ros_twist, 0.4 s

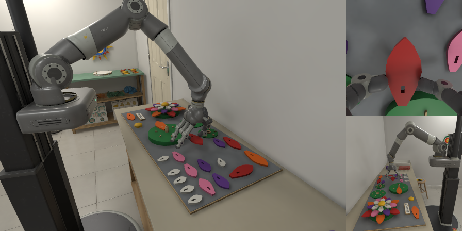R 602 68 71, -6 9 -99, -95 -32 3, 44, tips 0 -36 160, 30 109 169, 0 31 160, -30 105 171. Base. Camera 362 -762 563, 15 91 -39, 98 -18 -3

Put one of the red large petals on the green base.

twist: {linear: {x: -0.168, y: 0.145, z: -0.016}, angular: {x: 0.04, y: 0.00, z: -0.06}}
gripper: {position: 0.029}
thumb: {thumb_x: 0.000, thumb_y: 0.000, thumb_z: 0.000}
index: {index_x: 0.000, index_y: 0.000, index_z: 0.000}
middle: {middle_x: 0.000, middle_y: 0.000, middle_z: 0.000}
ring: {ring_x: 0.000, ring_y: 0.000, ring_z: 0.000}
cmd_vel: {linear: {x: 0.000, y: 0.000}, angular: {z: 0.000}}
